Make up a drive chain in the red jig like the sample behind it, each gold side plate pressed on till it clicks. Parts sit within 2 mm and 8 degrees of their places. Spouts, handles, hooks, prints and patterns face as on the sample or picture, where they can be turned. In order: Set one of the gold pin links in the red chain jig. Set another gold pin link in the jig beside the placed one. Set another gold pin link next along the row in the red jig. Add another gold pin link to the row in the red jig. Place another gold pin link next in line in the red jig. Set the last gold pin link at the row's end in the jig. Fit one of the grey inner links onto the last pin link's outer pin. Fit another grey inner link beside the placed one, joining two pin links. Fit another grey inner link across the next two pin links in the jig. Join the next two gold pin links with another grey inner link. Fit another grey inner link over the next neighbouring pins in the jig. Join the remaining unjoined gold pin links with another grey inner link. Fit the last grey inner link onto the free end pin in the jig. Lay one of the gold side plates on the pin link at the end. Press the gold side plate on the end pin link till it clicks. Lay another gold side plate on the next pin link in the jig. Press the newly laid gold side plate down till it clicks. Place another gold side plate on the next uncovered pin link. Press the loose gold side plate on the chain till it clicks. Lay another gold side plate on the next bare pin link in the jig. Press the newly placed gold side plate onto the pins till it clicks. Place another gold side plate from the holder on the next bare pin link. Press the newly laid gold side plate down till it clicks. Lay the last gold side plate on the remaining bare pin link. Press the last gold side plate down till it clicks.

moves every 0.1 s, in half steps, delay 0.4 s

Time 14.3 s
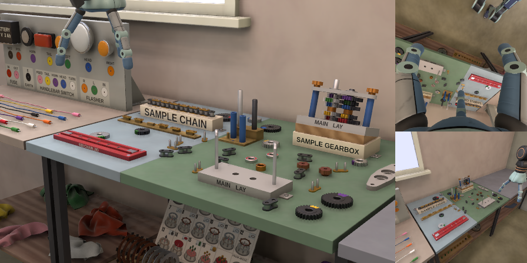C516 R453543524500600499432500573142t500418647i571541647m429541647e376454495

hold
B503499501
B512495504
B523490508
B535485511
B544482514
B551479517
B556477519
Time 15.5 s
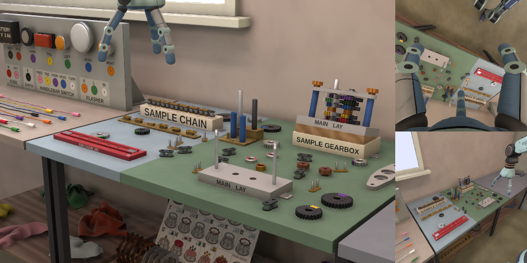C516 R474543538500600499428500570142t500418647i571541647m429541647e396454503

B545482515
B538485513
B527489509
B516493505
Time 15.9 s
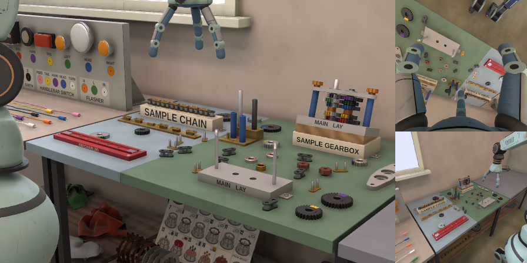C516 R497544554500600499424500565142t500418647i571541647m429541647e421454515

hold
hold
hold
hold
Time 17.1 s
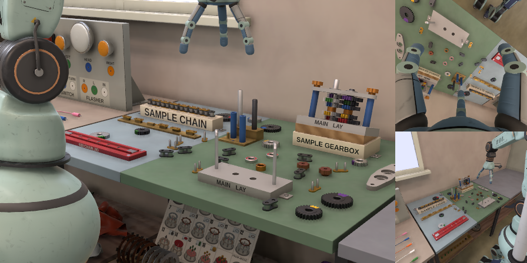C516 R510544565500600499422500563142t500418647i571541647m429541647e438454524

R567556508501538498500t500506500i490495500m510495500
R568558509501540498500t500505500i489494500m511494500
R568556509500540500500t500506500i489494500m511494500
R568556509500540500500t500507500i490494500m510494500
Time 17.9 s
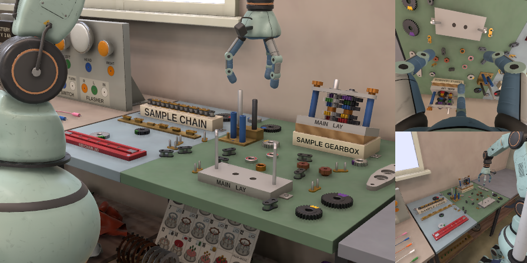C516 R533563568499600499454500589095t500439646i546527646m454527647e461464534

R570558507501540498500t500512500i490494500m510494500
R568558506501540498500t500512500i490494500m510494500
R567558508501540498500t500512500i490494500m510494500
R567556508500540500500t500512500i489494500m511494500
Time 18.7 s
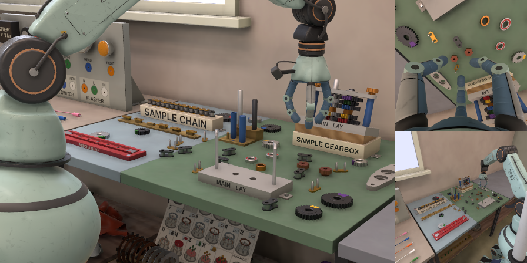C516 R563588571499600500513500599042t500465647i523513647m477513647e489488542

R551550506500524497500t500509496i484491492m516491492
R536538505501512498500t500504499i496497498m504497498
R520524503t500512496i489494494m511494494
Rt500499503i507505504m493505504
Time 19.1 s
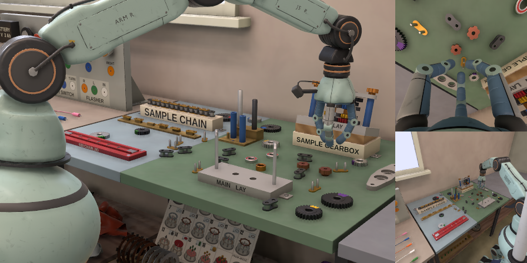C516 R578601573499600500542501591021t500480647i515509647m485509647e501508544

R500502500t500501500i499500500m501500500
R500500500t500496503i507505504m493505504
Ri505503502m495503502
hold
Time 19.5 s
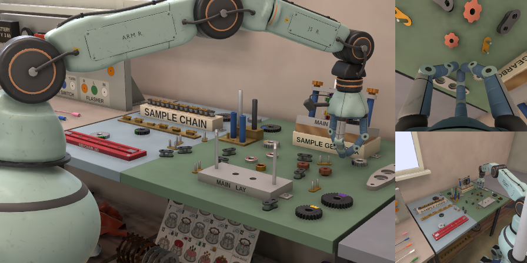C516 R585608574499600500549500587001t500488643i506503643m494503643e506524544

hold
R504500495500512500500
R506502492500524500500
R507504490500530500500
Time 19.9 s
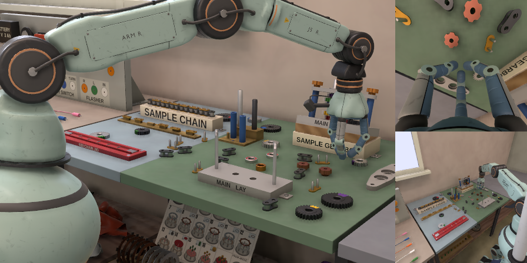C516 R585608574500600500549500587014t500484647i512507646m487507646e507524544

R506504489500534500500
R507506488500536500500
R507504488500536500500
R507504490500534500500
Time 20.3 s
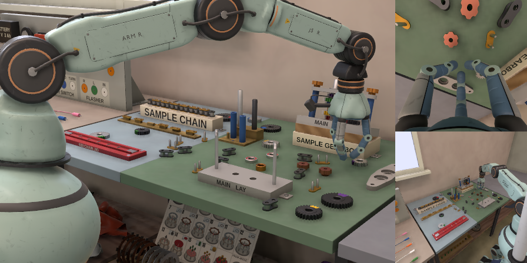C516 R586608573500600500559500581016t500484647i514508647m486508647e507525544

R507504490500534500500
R507504490500534500500
R506504489500536500500
R506504489500536500500
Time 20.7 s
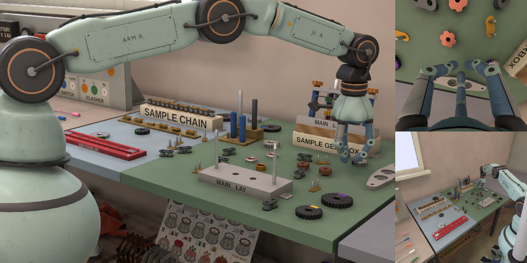C516 R587609570500600500579500562016t500484647i514508647m486508647e508526542

R508504489500536500500
R508504489500534500500
R507504488500534500500
R506504489500536500500
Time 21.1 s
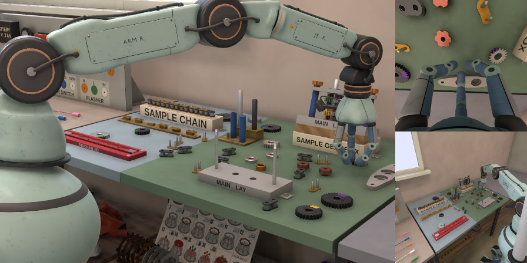C516 R589610568500600500592500539016t500484647i514508647m486508647e509528541

R506504492500536500500
R506508492500534500500
R505512494500532500500
R502516497500520500500
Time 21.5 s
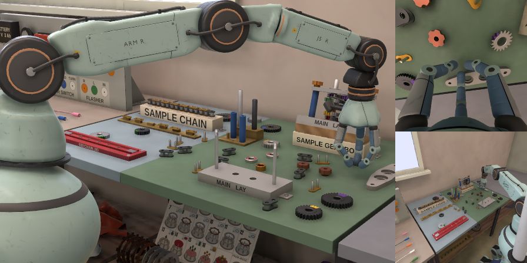C516 R590611566500600500599500513016t500484647i514508647m486508647e509530540

R500520500
R499516502
hold
R500500500
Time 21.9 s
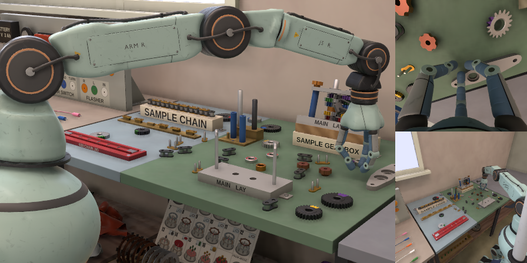C516 R591613564500600500599500488016t500484647i514508647m486508647e510533539

hold
hold
R500496500
R500490500
R499480502
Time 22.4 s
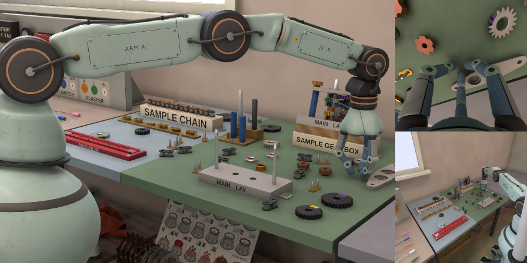C516 R591615564500600500599500487016t500484647i514508647m486508647e510535539

R497472508500496500500
R494466515500478500500
R492462524500456500500
R490462527500440500500
R488466529500432500500
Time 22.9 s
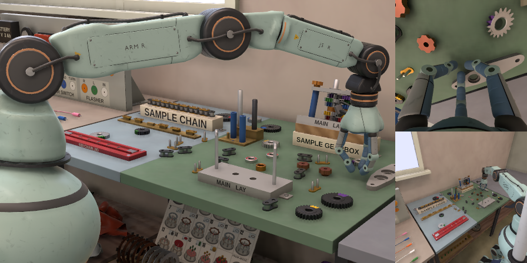C516 R591613564500600500599500487016t500484647i514508647m486508647e510533539

R489470532500432500500
R486474535500432500500
R484482538500432500500
R485496536500434500500
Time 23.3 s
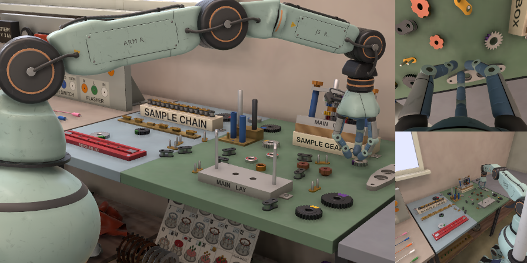C516 R590605569500600500599500517016t500484647i514508647m486508647e509528541

R489522532500446500500
R493544522500462500500
R496544512500480500500
R498534503
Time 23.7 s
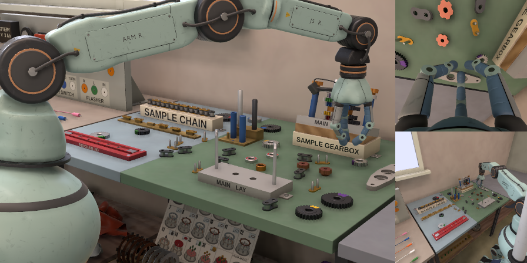C516 R587600576500600500578500563016t500484647i514508647m486508647e507526545

R500518500
R500506500500500500500
hold
hold
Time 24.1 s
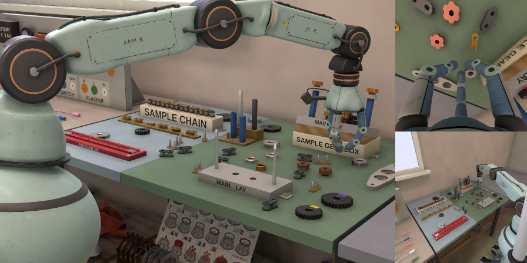C516 R585607581500600500555500583016t500484647i514508647m486508647e506530547

hold
R500486500
R499466502
R495440506500506500500
R490426513500512500500
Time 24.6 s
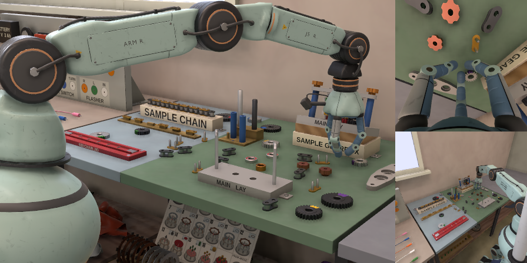C516 R585609581500600500555500584016t500484647i514508647m486508647e506531548

R476448529500522500500
R466490542500532500500
R472538537500526500500
R486570522500516500500
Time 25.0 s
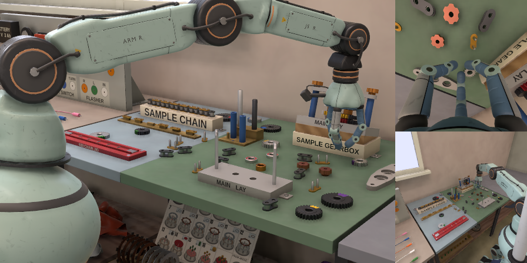C516 R584602582500600500556500583016t500484647i514508647m486508647e506527548

R495566506
R498544503502502501500
R499522502
R500506500500500500500
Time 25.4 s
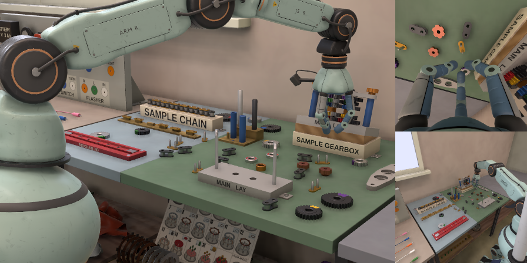C516 R579599589500600500571500571016t500484647i514508647m486508647e502520551

hold
hold
hold
R501512498
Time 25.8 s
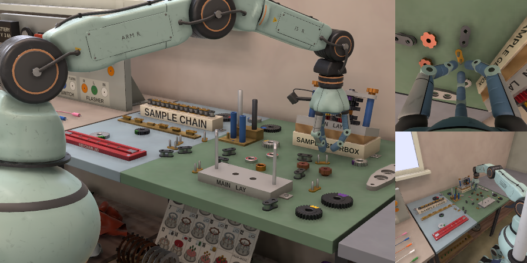C516 R578609590500600500573500568016t500484647i514508647m486508647e503525552

R501524498
R501530498
R501526498
R498514499
R498506499
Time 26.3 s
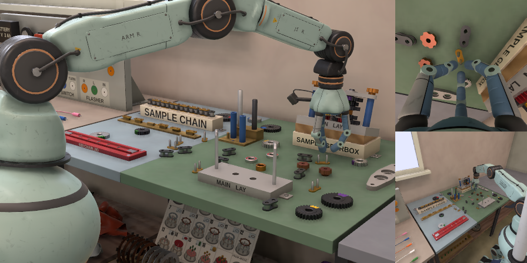C516 R578610590500600500573500569016t500484647i514508647m486508647e503526552

hold
hold
Rt500506500i496497500m504497500
hold
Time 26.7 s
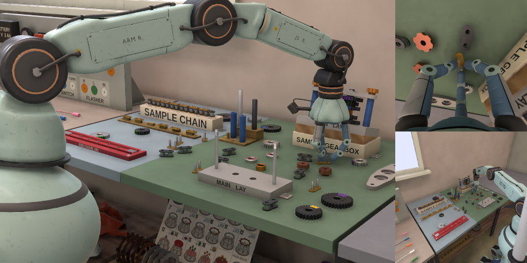C516 R578615590500600500573500569016t500484647i514508647m486508647e504528552

Rt500506500i495497500m505497500
Rt500506500i495498500m505498500
Rt500506500i495498500m505498500
Rt500502499i497499499m503499499
Rt500504497i493495495m507495495
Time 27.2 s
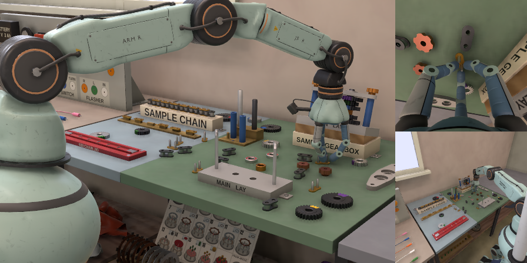C516 R578615590500600500573500569009t500488647i512506647m488506647e504528552

Rt500508494i488493491m512493491
R500498500t500510494i487493491m513493491
R500484500t500509495
R500468500i488494493m512494493
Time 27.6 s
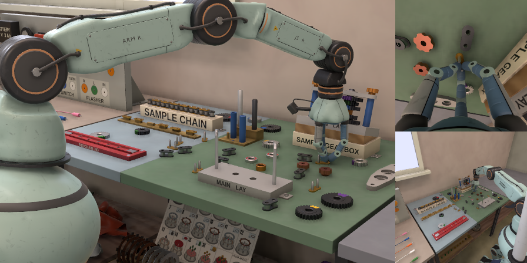C516 R578615590500600500573500569003t500492648i509505648m491505648e504528552

R500440500
R496416502
R477406508500504500500
R455416514500506500500
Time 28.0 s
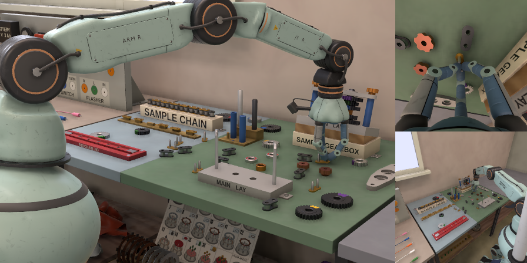C516 R578614590500600500573500569001t500493646i508504646m492504646e503527552

R429442522500508500500
R408474526499512502500
R398494529499514502500
R394504531499514502500
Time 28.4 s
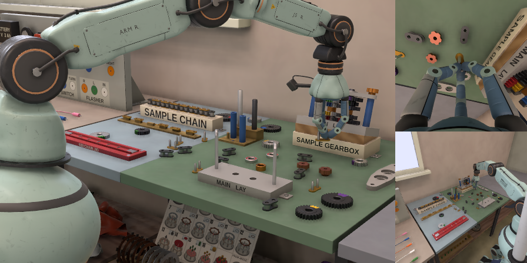C516 R576598590500600500574500568001t500493646i508504646m492504646e500516552

R394506531499512502500
R397508530502512501500
R396508529502512501500
R396506529499512502500
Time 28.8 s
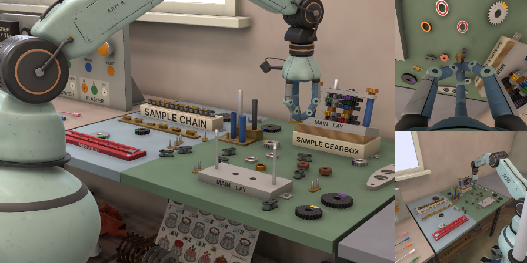C516 R558590595501600500579500561001t500493646i508504646m492504646e488496554

R397506530499512502500
R396506532500514503500
R398506529500512503500
R396508529500512500500
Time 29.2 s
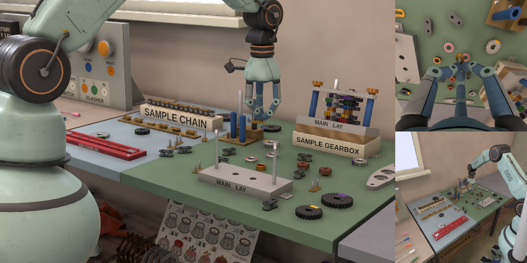C516 R535592602501600500584499554001t500493646i508504646m492504646e476485556

R397508530500512500500
R397506530500512503500
R396506529500512503500i487495493m513495493
R396506529502514501500
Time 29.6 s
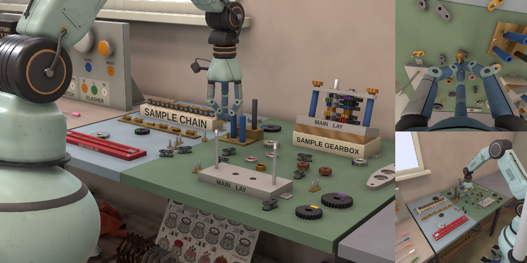C516 R512593608500600500589500545001t500493646i508504646m492504646e465478558

R394508531500514503500
R397508530499512502500
R397506530500512500500
R396506529502512501500
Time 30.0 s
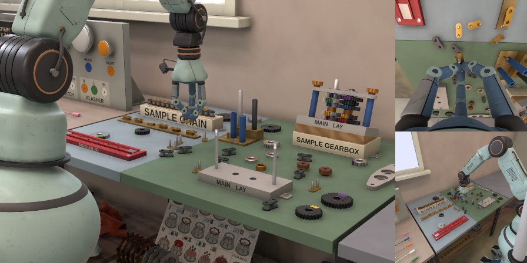C516 R489595614500600500593500537001t500493646i508504646m492504646e456474560

R396506529500512503500
R396508529500512503500
R397508530502512501500
R396508529500514500500
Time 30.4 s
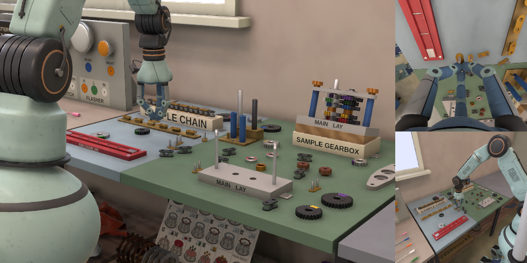C516 R466597621501600500596499528001t500493646i508505646m492504646e447473563

R396508529499514502500
R396510529500512503500
R405520526500508503500
R419530524502506501500
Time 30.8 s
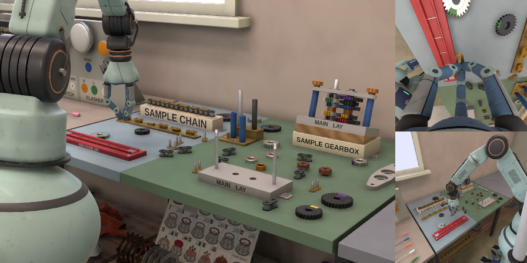C516 R443598627501600500598499519001t500493646i508505646m492504646e438474567

R446532515
R478528506
R494518501
hold
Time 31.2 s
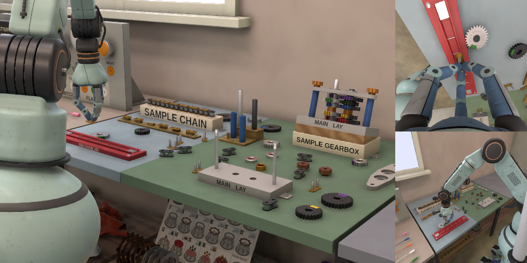C516 R421601633500600500600500510001t500493646i508505646m492504646e428477573

hold
R500500500
hold
hold
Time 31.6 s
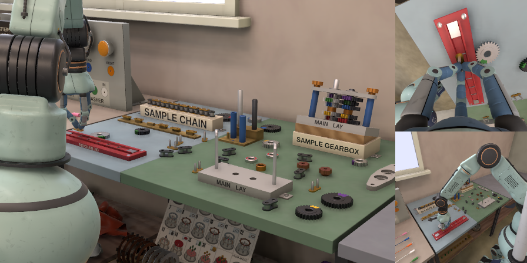C516 R414607635500600500600500508001t500493646i508505646m492504646e424481577

hold
R503506502500498500500
R505514504500496500500
R505520504500494500500
R503520502500494500500
R503516500
R502512501
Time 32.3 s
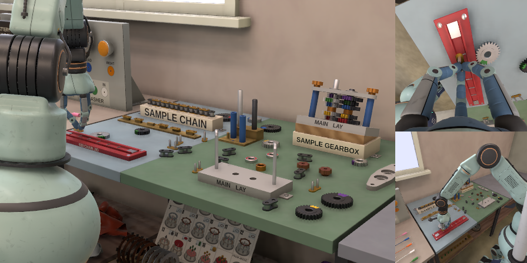C516 R414608635500600500600500509001t500493646i508505646m492504646e425481577

R500506500
hold
hold
hold
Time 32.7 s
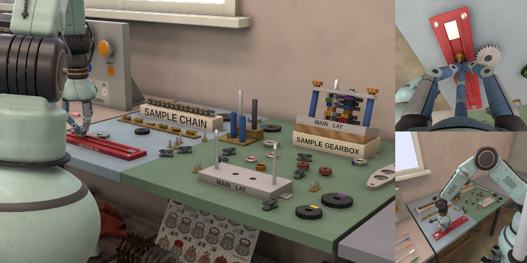C516 R415611636500600500599500513001t500493646i508505646m492504646e425484580

hold
R500498500496500492500
R497496500492500487500
R497500500493500490500
R498504499495500496500
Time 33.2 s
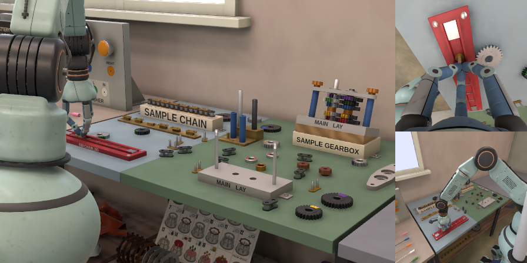C516 R415612636500600500599500513001t500493646i508505646m492505646e425484580

hold
Rt500507496i487494492m514495492
hold
hold
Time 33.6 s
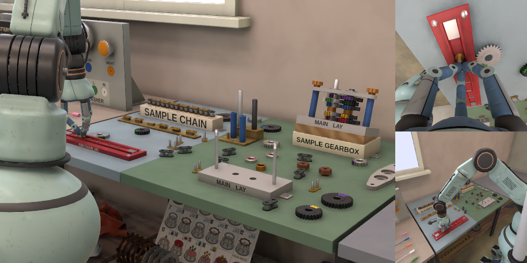C516 R415612636506600496599494513001t500493646i508505646m492505646e423485581

hold
R500494500
R500486500
R500486500
R500488500
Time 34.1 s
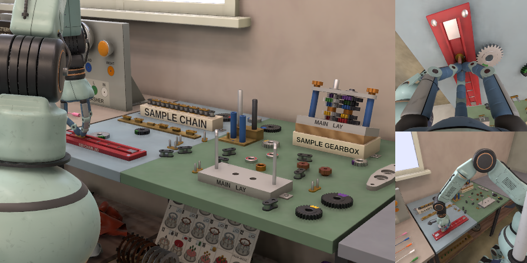C516 R415612636506600496599494513001t500493646i508505646m492505646e422486581

hold
R500496500
hold
hold
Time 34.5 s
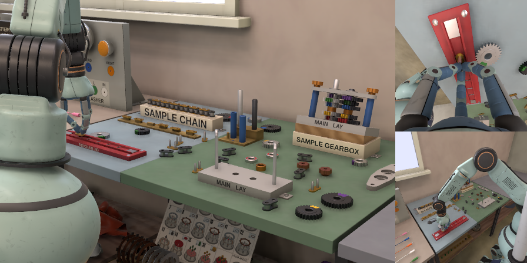C516 R415610636506600496599494513001t500493646i508505646m492505646e423485580

hold
hold
hold
R499508502500496500500
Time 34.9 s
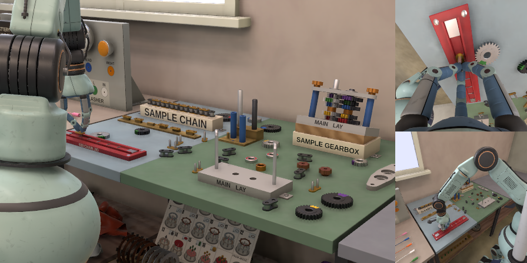C516 R415609636506600496599494513001t500493646i508505646m492505646e423484580

R499514502500494500500
R500516503
R500514503500498500500
hold
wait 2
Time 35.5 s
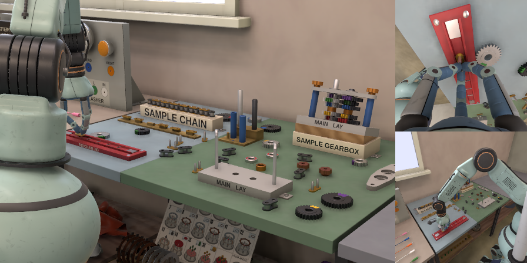C516 R415611636507600496599494516001t500493646i508505646m492505646e422485581

Rt500506497
hold
hold
R498498499498500496500
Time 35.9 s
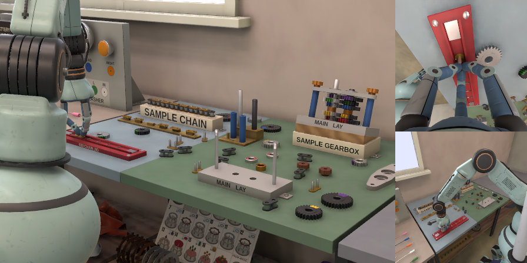C516 R415612636506600496599494516001t500493646i508505646m492505646e422486582

R498496499494500491500
R499500502
R499506502498502496500
hold
R501502498500500500500
Ri487495493m515494491
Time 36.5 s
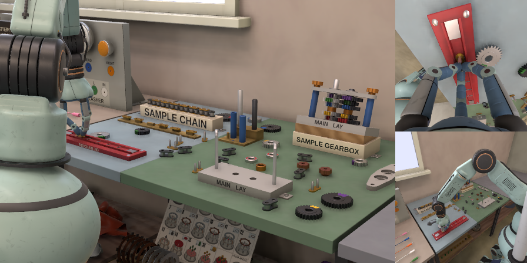C516 R415612636510599494598491516001t500493646i508505646m492505646e421486582

hold
hold
R500494500
R500488500
